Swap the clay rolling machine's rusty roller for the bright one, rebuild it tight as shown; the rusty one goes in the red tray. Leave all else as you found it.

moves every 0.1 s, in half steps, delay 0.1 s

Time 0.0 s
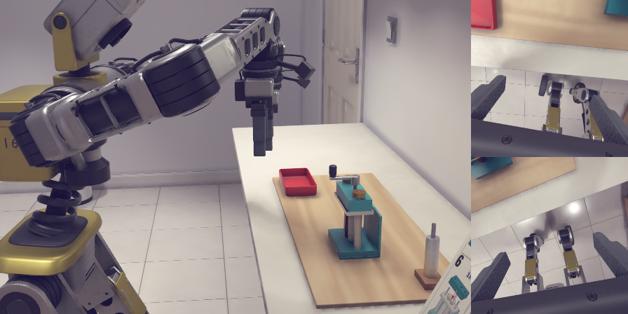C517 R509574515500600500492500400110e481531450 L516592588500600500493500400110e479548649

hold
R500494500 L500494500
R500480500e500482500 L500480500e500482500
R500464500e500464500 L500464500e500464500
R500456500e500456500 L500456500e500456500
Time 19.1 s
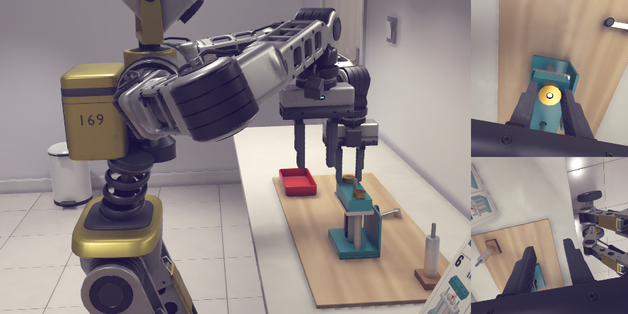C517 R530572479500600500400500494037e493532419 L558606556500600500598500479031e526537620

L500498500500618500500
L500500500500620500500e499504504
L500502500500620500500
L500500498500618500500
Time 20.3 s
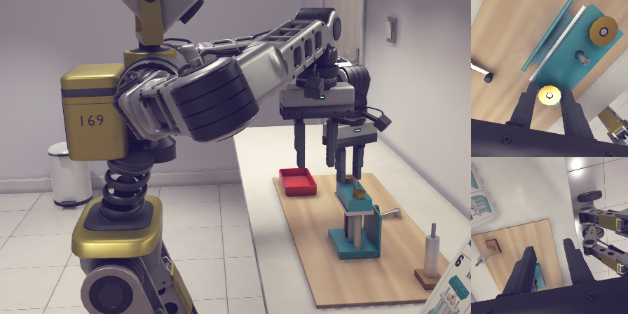C517 R530572479500600500400500494037e493532419 L558606556500600500406500466031e526541620

L500500502500618500500
L500500500500618500500
L500500500500620500500e500504502
L500500500500620500500
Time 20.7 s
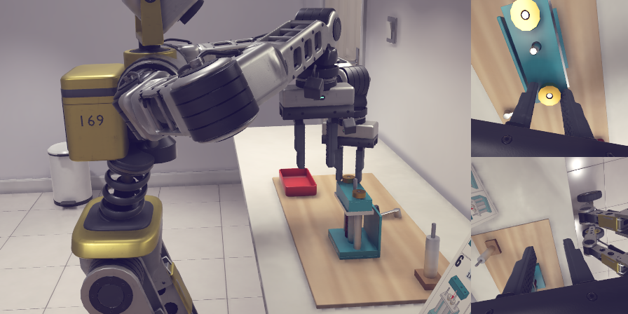C517 R530572479500600500400500494037e493532419 L559606556500600500414500552031e526542621

L500500500500618500500
L500500500500618500500e500500500
L500500500500614500500
L500500500500588500500
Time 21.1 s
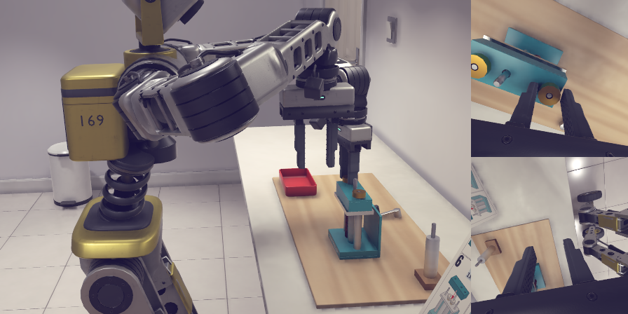C517 R530572479500600500400500494037e493532419 L558606556500600500497500600031e526543621

L500500500500556500500
L502500500500526500500
L500500500500508500469
hold
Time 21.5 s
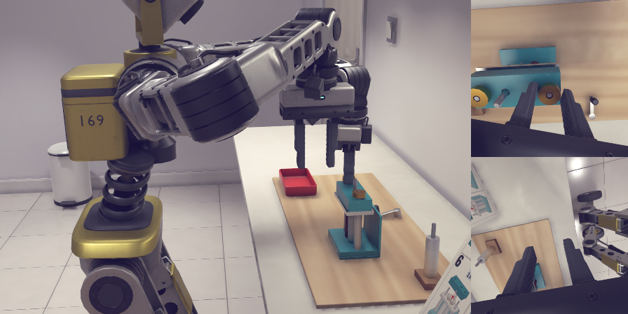C517 R530572479500600500400500494037e493532419 L559606556500600500523500597026e526544621

hold
hold
L500500500500490500500
L500500500500452500500e500494498
L500500500500410500500
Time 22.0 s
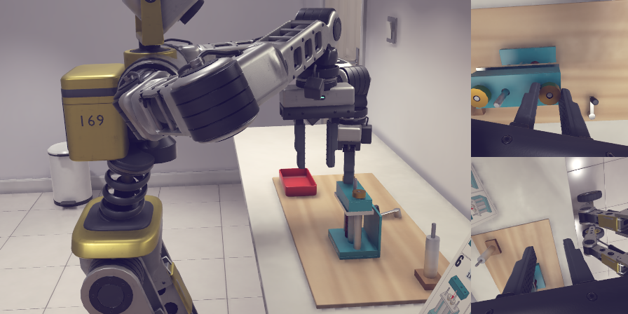C517 R530572479500600500400500494037e493532419 L559606556500600500521500598026e526544621

L500500500500392500500
L500500500500388500500e500494498
L500500500500388500500
L500500500500388500500
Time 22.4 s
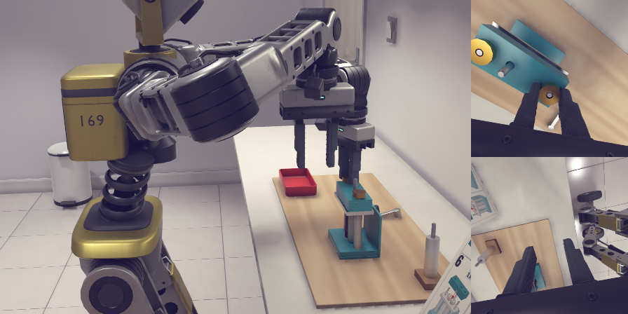C517 R530572479500600500400500494037e493532419 L559606556500600500440500580026e526542621

L500500500500388500500e500494498
L500500500500388500500
L500500498500386500500
L500500498500386500500e501494496
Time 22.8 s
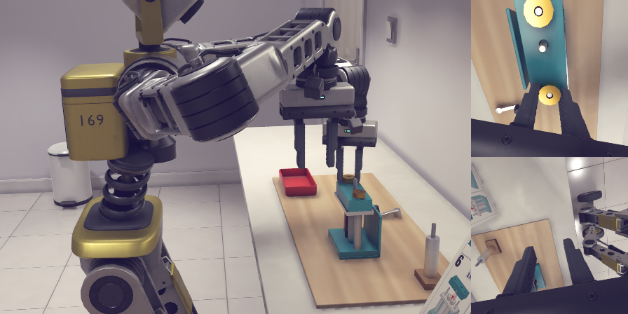C517 R530572479500600500400500494037e493532419 L559606557500600500402500518026e526542621

L500500498500388500500
L500500498500388500500
L500500498500388500500e501496496
L500500500500388500500
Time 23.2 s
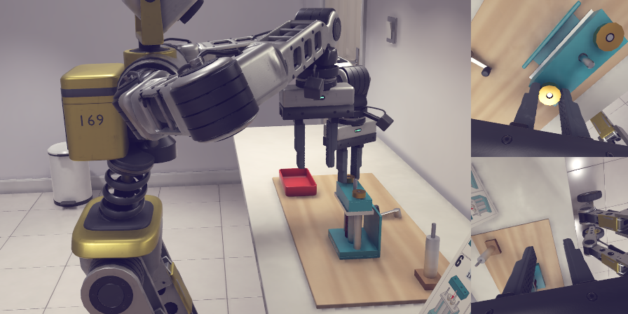C517 R530572479500600500400500494037e493532419 L559606556500600500429500430026e527541620

L500500500500388500500e500492498
L500500500500388500500
L500500500500388500500
L500500500500386500500e498488500
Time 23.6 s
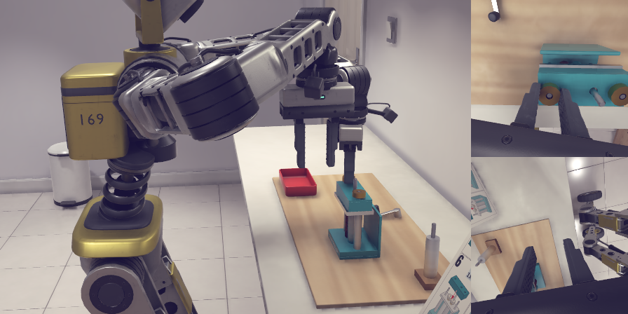C517 R530572479500600500400500494037e493531419 L559606556500600500495500400025e527540620

L500500500500386500500
L500500500500388500500
L500500500500388498500
L500500500500388500500e501492494
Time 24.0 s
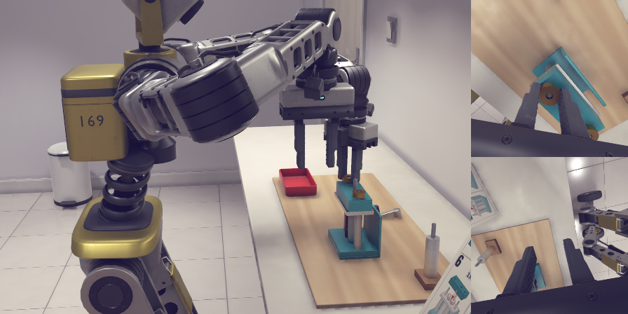C517 R530572479500600500400500494037e493532419 L559606556500600500579500438025e526538620

L500500500500388500500
L500500500500396500500
L500500500500434500500
hold
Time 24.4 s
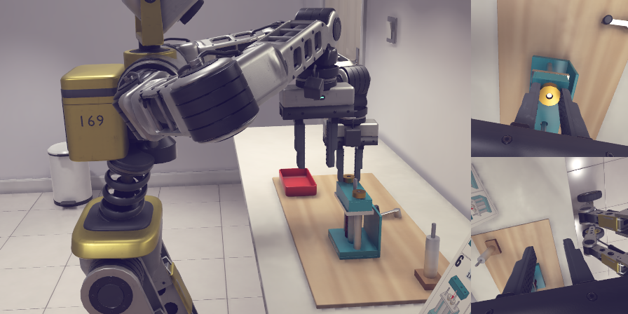C517 R530572479500600500400500494037e493532419 L559606557500600500600500506025e526537620

L500500498500496500500
hold
hold
L500500500500500500510
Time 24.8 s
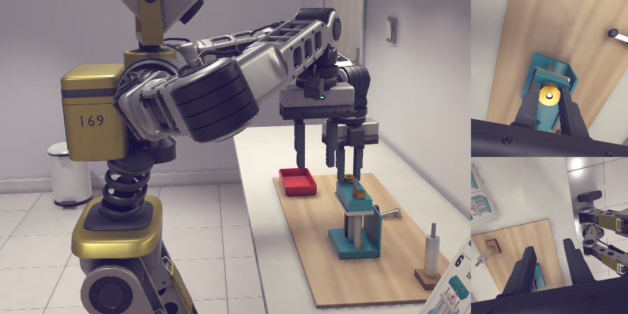C517 R530572479500600500400500494037e493532419 L559606557500600500599500516025e526537620

L500500500500500500506
hold
hold
L500500500500510500500
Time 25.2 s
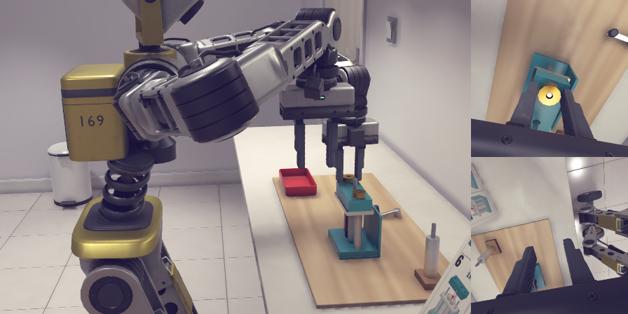C517 R530572479500600500400500494037e493532419 L559606556500600500599500516031e526537620

L500500500500550500500e500498498
L500500500500594500500
L500500500500614500500
L500500500500618500500e500504502
